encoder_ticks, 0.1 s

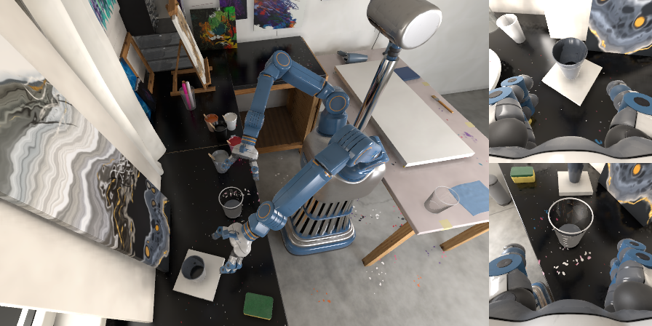R joints 14 52 51 100 108 -20 -76, 552 127 158, 41 68 -61, 86 -51 0, 115, tips 0 -72 115, 15 70 117, -16 70 117. L joints 6 34 -24 83 58 10 20, 662 443 163, 77 16 -61, 20 -98 0, 96, tips 0 60 116, 15 -58 118, -15 -59 117. Torso joints 177. Camera 604 714 972, -7 -61 -79, -99 16 -3
2202,2640,2632,3185,3276,1826,1181,115,0,-72,115,15,70,117,-16,70,117,2118,2436,1770,2997,2705,2165,2274,96,0,60,116,15,-58,118,-15,-59,117,177

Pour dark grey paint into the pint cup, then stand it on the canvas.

done
